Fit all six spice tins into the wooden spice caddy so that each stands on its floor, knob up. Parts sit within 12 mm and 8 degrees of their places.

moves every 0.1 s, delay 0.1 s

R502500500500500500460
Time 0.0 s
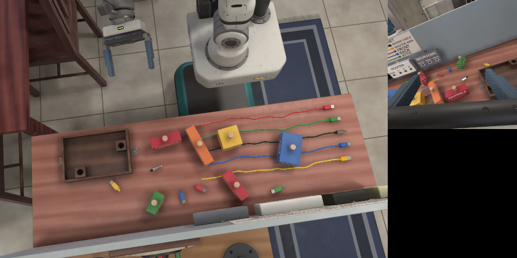C576 R456704338515531406404526493110e529632391

R504503497500500500460
R508506492500499500460
R516512483502497502460
R523519475505494504460
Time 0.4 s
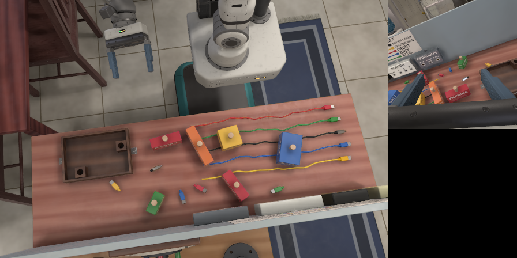C576 R459706334517532407404525491086e530632391

R528523471506490506460
R530525472507486506468
R530526473508485507500
R531526473508485508500
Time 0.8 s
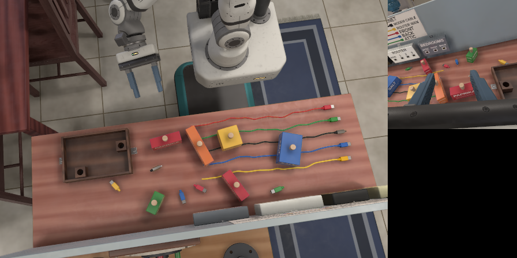C576 R471716322529543415405518476050e529632390

R533526474507484509500
R534526476507484509500
R534527478507485509500
R535528481507485509500
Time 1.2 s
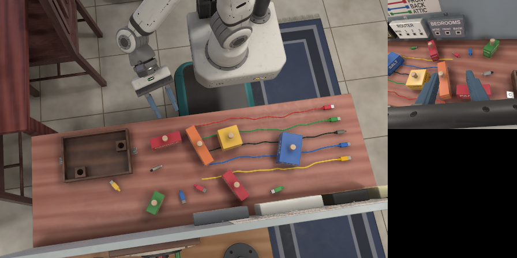C576 R484727312541556428410510457045e527632387

R535529484506485508500
R532530485505485509500
R529534485504487508500
R526537484502490507500
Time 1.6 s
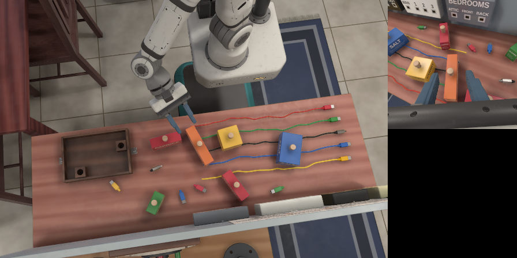C576 R497740305547567442421503439045e523633381

R520534486500494505500
R513525490
R508515495
hold
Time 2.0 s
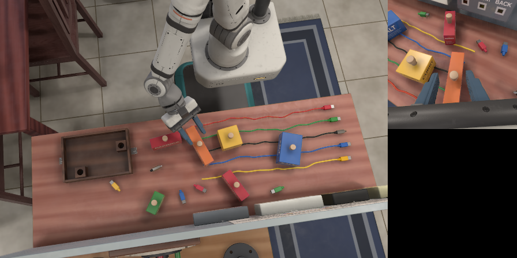C576 R503751300547569445424500435045e518635373

hold
hold
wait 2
R502501499
R503501499
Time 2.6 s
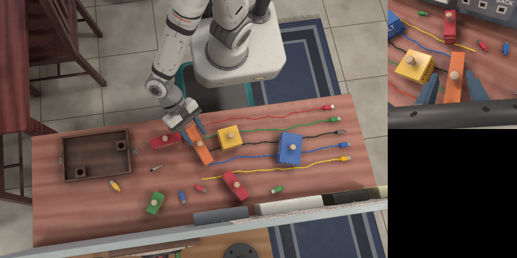C576 R503751300547569445424500435045e518635373

hold
hold
hold
R502506497
R503511495
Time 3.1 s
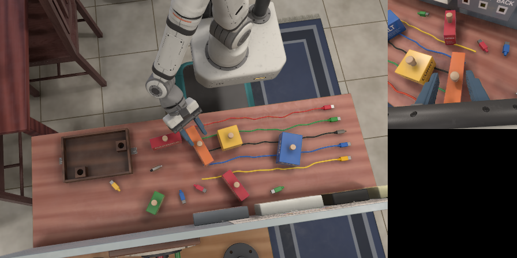C576 R504752300547569445424500435045e517635372

R504516492
R506519491500500500487
R506517492
R505512495
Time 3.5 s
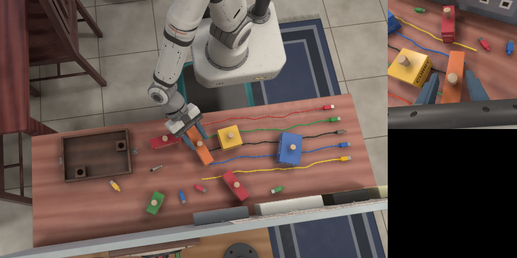C576 R505759297547569445424500435037e513638365

R504506498
hold
hold
R501501500500500500468
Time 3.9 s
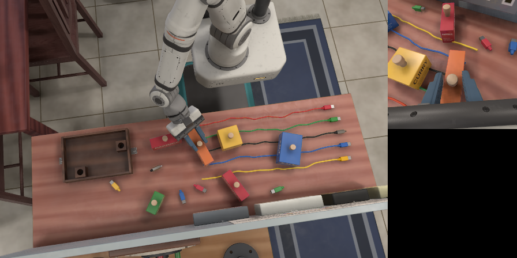C576 R505760296547569445424500435032e512639364

hold
hold
R502501499
hold
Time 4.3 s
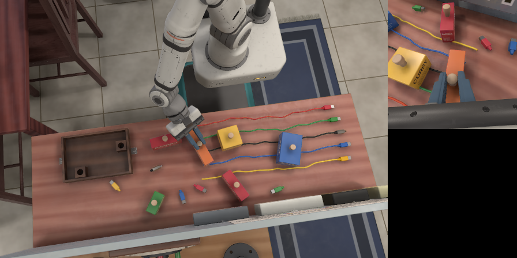C576 R505760296547569445424500435018e512639364

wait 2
R502493499499501501500
R501483499
R500468500499501500500
R495458499500502500500
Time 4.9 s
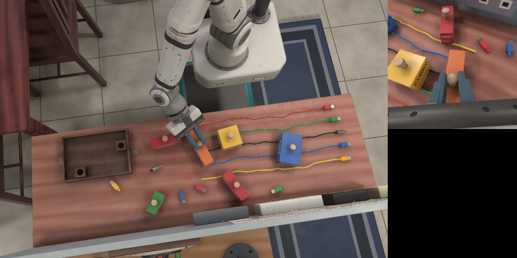C576 R505755296546569444423499436018e517636370

R483456498500503500500
R470460496500504500500
R456472494500505500500
R448483494500505500500
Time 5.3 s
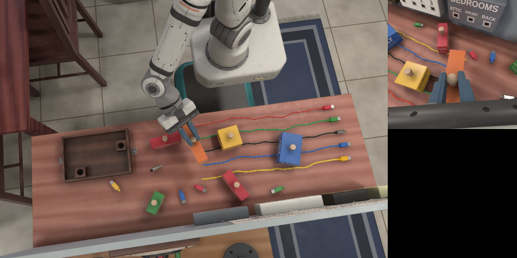C576 R496737295544569442420500440018e522634379

R445494494500505500500
R443499494500505500500
R444501494500505500500
R444501494500506500500
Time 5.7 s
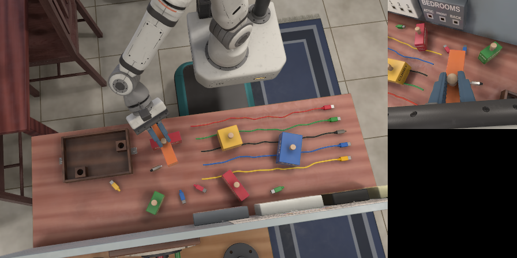C576 R472734293540569439416500445018e510637373

R444501494500506501500
R444501494499505501500
R443501494499505501500
R443501494500505500500
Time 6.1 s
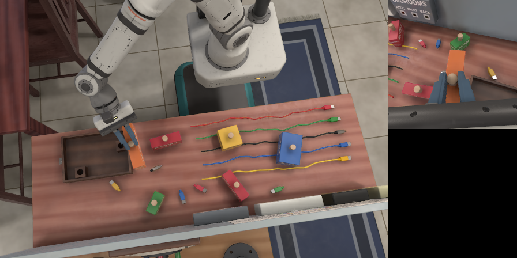C576 R447735291535569436412500452018e496643368

R444500494500505500500
R444500494500505500500
R444501494500506501500
R444503494499506501500
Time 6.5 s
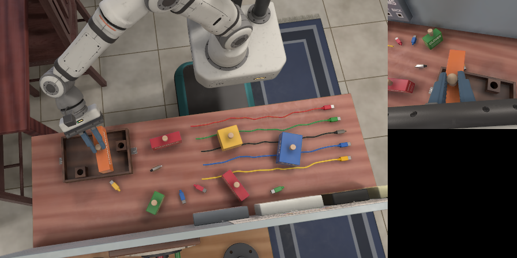C576 R422735288531569434409501458018e482652365

R446508494499505501500
R449514495499505501500
R460522496499504501500
R474527497500503500500
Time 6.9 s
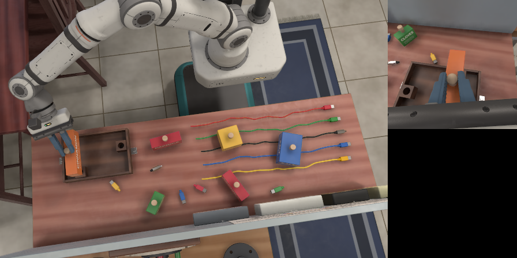C576 R399739286525569432407499464018e467664362

R488525498500502500500
R497519499
R501510500
hold
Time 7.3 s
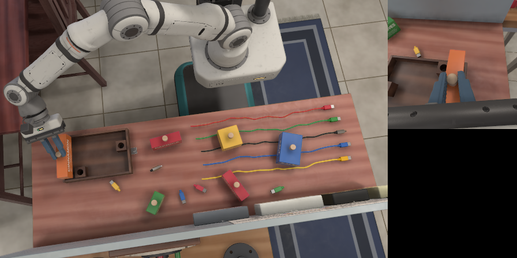C576 R394748286524569431406500466018e463670360

hold
hold
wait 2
R502501501
R502503502500499500500
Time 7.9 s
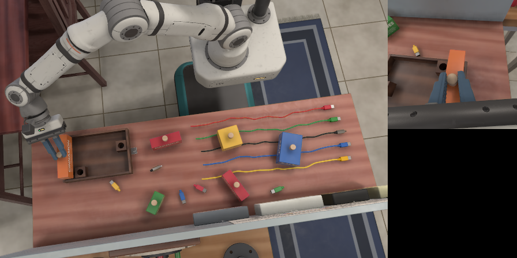C576 R394749286524569431406499466018e463670360

R502507502
R502511501
R502511500
R502508500
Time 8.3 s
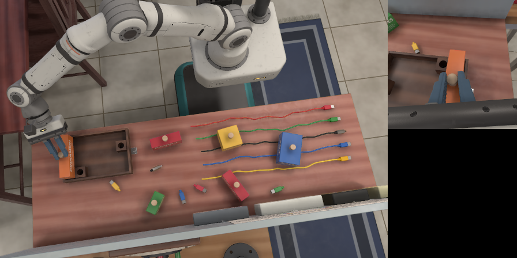C576 R394752286525569432406500466018e462671360

R502504501
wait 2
R502500500
R502501500
R501507500
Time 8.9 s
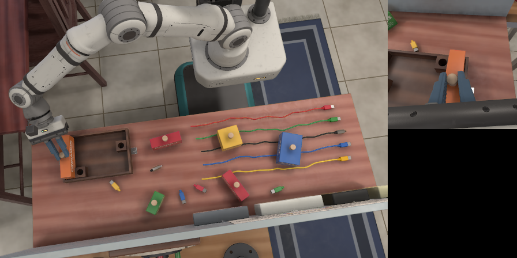C576 R394754286525569432406500466018e462672360

R500513500
R500513500
R501507500
R502502500
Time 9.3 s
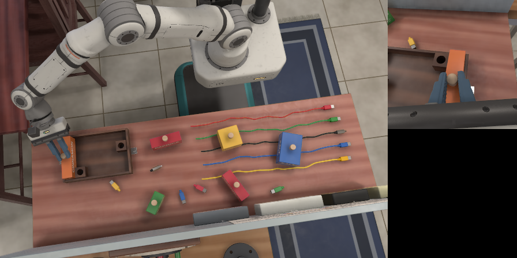C576 R393758286525569432406500466018e460674359

hold
hold
R502501500500500500510
R502501500500500500508
hold
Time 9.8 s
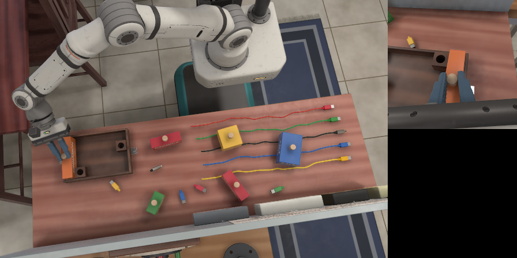C576 R393758286525569432406500466023e460674359

hold
R502499500
R501492500
R503483500499500501519
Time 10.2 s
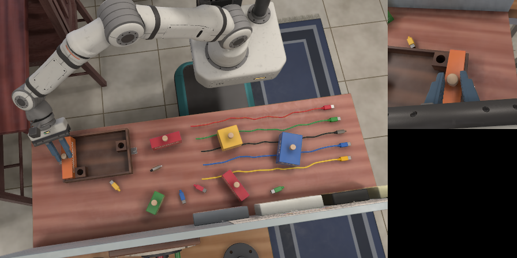C576 R393757286525569432406500466026e460674359

R512473499499498501500
R523469497500495500500
R539476494501491499500
R552488492501488499500
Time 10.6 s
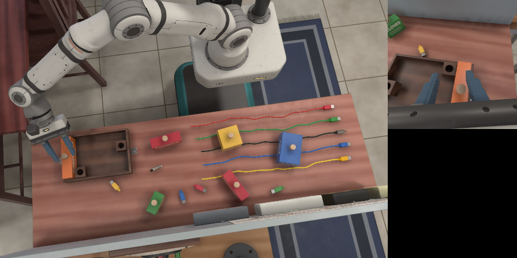C576 R402746284529569433409499459045e467666360

R558496491501486499500
R559499490500486499500
R559500490500486500500
R559500491500486500500
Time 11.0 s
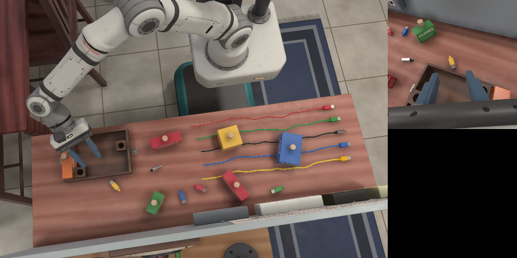C576 R426745280542569441418500442045e477658357

R559500491500486500500
R558501491500487500500
R558501491500487500500
R558500492499486500500
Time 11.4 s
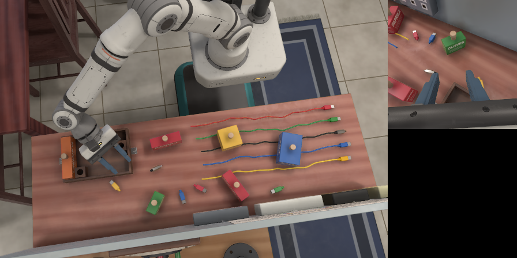C576 R450745276552569450431500428045e486653354

R558500492500486500500
R558500492500487500500
R558500491500487500500
R558501491500486499500
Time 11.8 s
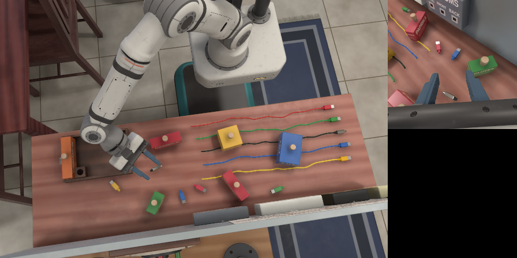C576 R474745273561569461447499415045e496649351

R558501491500486499500
R558501492500486499500
R558500493501486500500
R557500492500486500500
